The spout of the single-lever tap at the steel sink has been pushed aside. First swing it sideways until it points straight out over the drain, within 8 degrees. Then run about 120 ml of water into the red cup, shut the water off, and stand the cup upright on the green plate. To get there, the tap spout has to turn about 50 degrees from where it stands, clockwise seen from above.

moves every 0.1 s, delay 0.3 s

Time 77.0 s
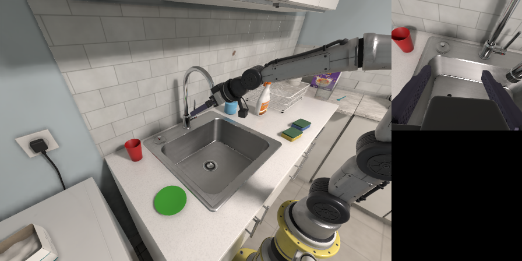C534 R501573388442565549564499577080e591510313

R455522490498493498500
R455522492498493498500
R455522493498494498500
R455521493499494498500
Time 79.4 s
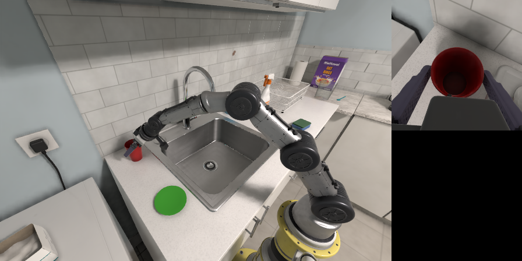C534 R429618383439575527540500592080e528541340

R500500500500500500495
hold
hold
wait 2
R500500500500500500495
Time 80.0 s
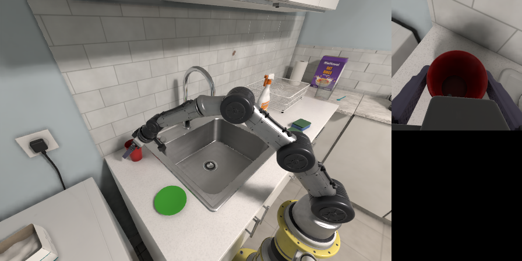C534 R427621384439574527540500592080e526544341

hold
R500500500500500500495
hold
R500500500500500500495
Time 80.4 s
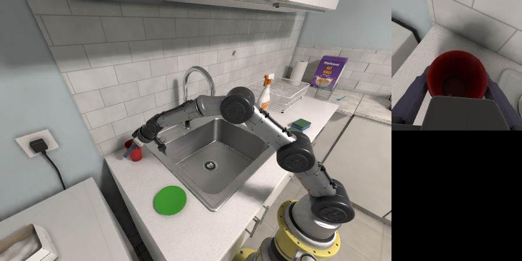C534 R427621384439574527540500592070e526544341

hold
R500500500500500500495
hold
hold
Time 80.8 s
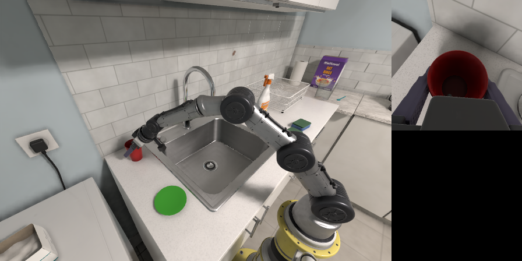C534 R427621384439574527540500592064e526544341

R504487501
R509474503500501500500
R518467506500502500500
R529471509500503500500
R539482511500505500500
R546497512500506499500
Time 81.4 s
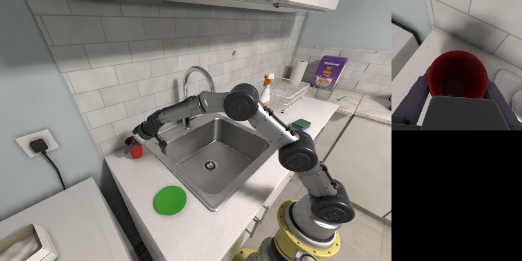C534 R429615384439574527540500592064e529540340

R548504513500506500500
R548506514500506500500
R548507514500507499500
R549507513500507499500
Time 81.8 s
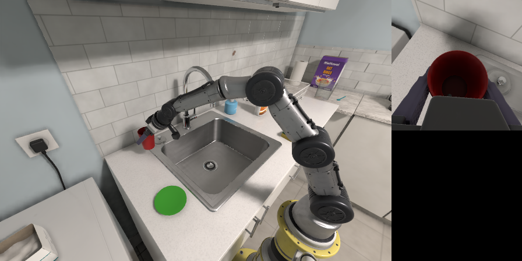C534 R445607389441574531546500589064e541530338

R549507513500507500500
R548508514500508500500
R548510515500508499500
R548513516500509499500e516492503
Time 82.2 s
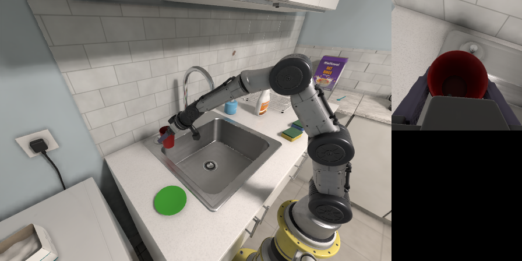C534 R467610395444574537555500583064e553523338

R546517516500509500500e512495506
R544521517500509500500
R540527518500509499500
R535533518500508499500
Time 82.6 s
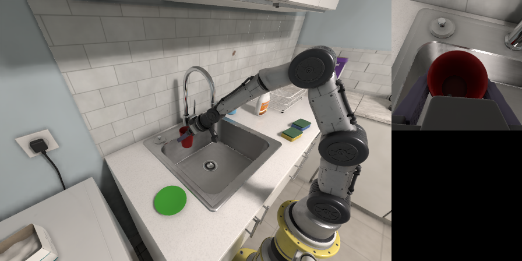C534 R488614401449574544565500576064e562520338

R529539517500507500500
R522542515500506500500
R518543513500505500500
R515542512500504500500
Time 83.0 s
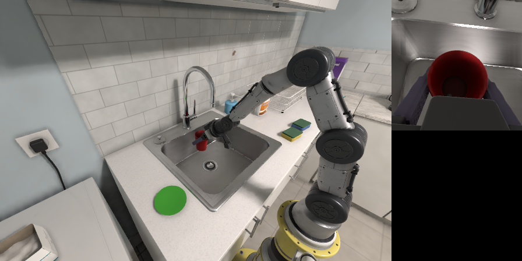C534 R506626408455574550574500567064e564522344

R509540508500503500500
R505537504
R503530502
R501522501
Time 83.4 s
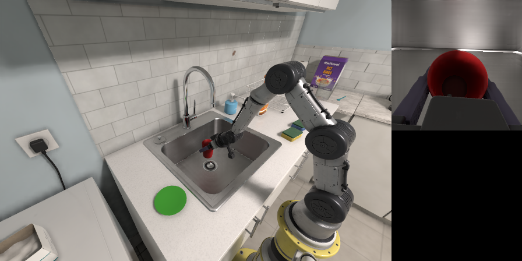C534 R514645414459574553579500561064e558532357

R500512499
hold
R500500500
hold
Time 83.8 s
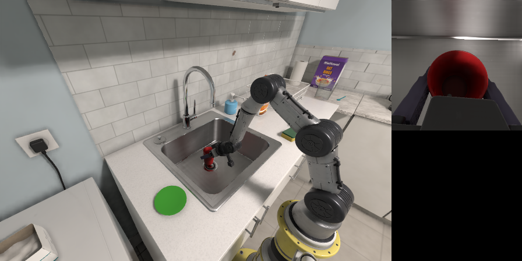C534 R516659415460574553580500560064e553542365

R500500500500501500500
R500502500
R499505500
R500506500
R500505500
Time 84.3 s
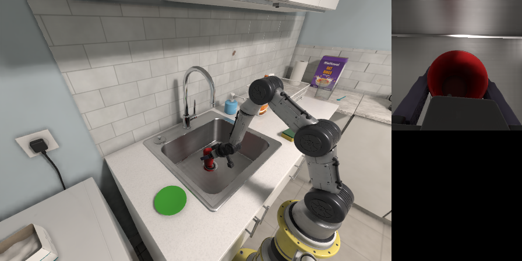C534 R516660415460574554580500560064e553543365

R500505500
R500506499
R500506500
R500500500
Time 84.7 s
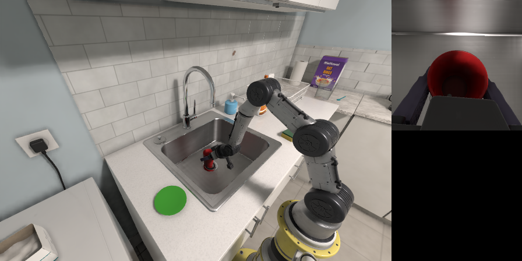C534 R516662415460574554580500559064e552545366

hold
hold
hold
hold
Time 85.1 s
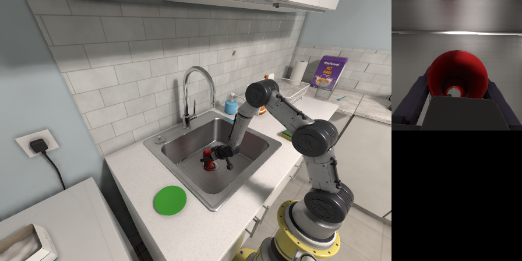C534 R516663415460574554580500559064e552546367

hold
R500500500500500500516
hold
hold
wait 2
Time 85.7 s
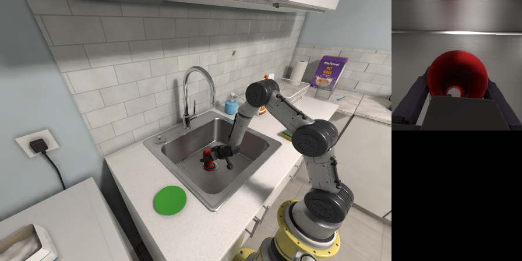C534 R516663415460574554580500559072e552546367

R502492497
R505479493
R508466491500499500500
R511457490501499500491
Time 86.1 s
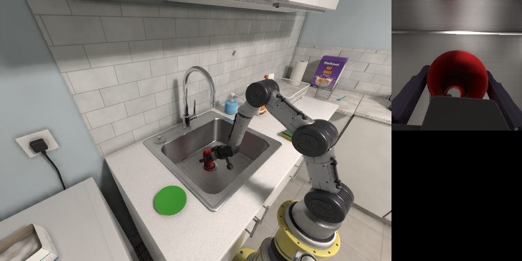C534 R516663415460574554580500559080e552546367

R512454498502497501500
R512454512503494503500
R513456522504493505491
R512457527504492505500
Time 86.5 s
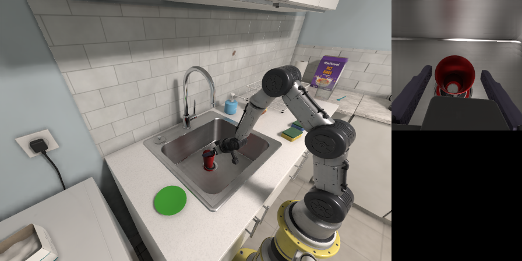C534 R520646411459573554579500561071e559534358

R509458529505491505491
R504458531505491505500
R497459531505491505491
R491461531504492505500
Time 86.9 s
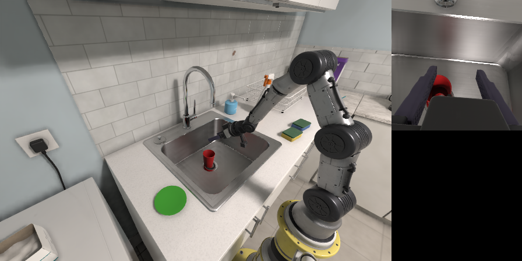C534 R525627421448567553572501569055e572524352

R482463531504493504491
R475466530504494503500
R471468529503495504500
R468470529503495504500
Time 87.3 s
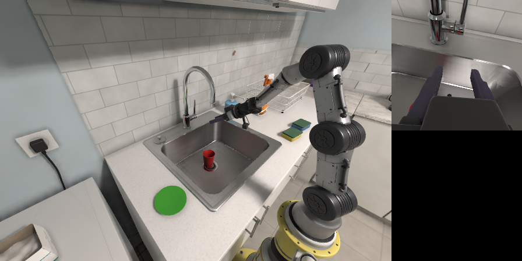C534 R523609435436559550562501578037e579521354

R467479527502496503500
R468490525502497502500
R471501522
R474509518
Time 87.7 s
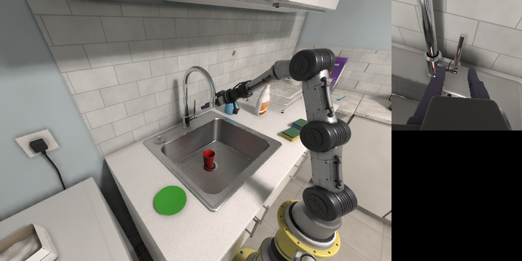C534 R509595449430553547556500583035e576524359

R478512514
R482512511
R489508508
R495504503
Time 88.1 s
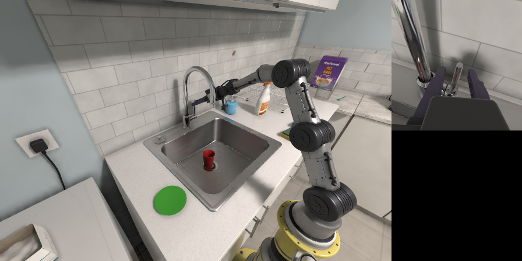C534 R497596458428552546554500584035e569531367

hold
R500500500500500500491
hold
R501500500500500500491
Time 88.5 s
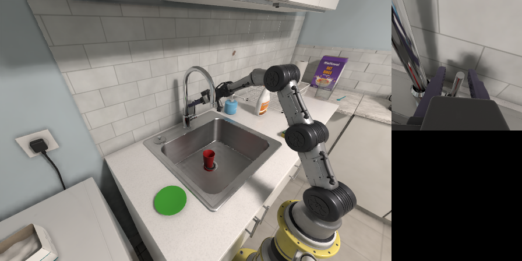C534 R493599460428552547554500584035e565535371

hold
R500500500500500500491
hold
R499500499500499500494
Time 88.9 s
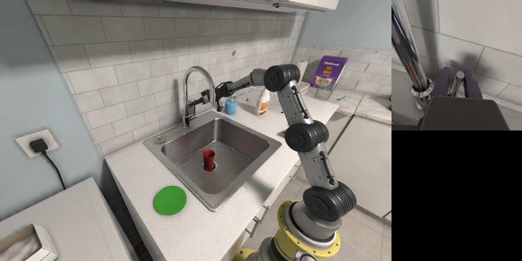C534 R493599460428552547554500584020e565535371

hold
hold
hold
R501499496505500504500
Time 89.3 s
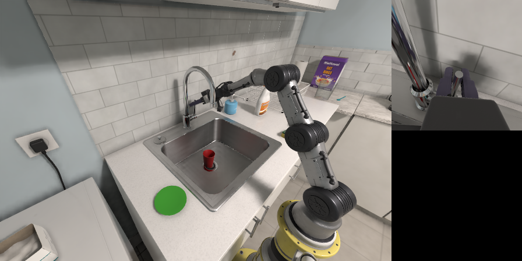C534 R493599460428552546554500584012e565535371

R503498493510500508500
R505498491512500509500
R505499490513499509500
R504499493510500506500
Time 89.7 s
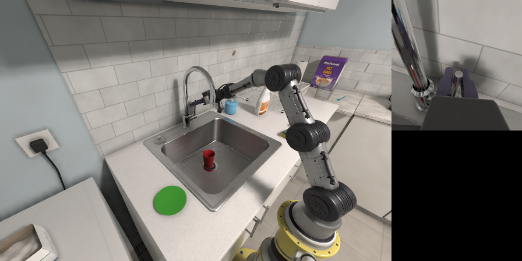C534 R494599460425546548554500584012e566535371

R502500496505500501500
hold
hold
hold
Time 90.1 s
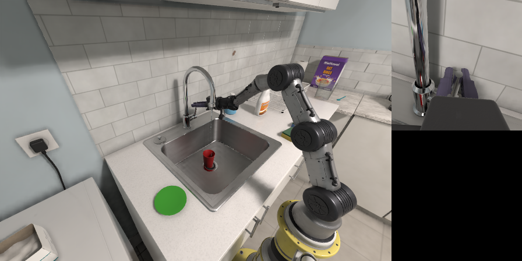C534 R496598457421528554555495583012e568535371

hold
hold
hold
hold
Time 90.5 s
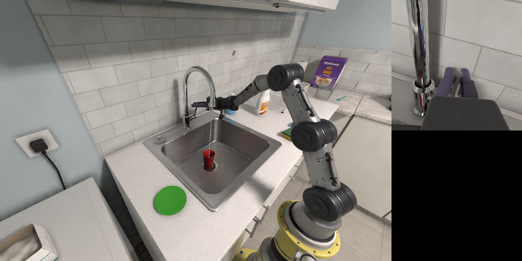C534 R496598457421528554555495584012e568535371

hold
hold
hold
hold
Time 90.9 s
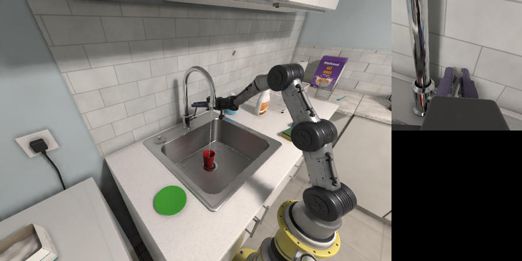C534 R496598457421528554555495584012e568535371

hold
hold
hold
hold
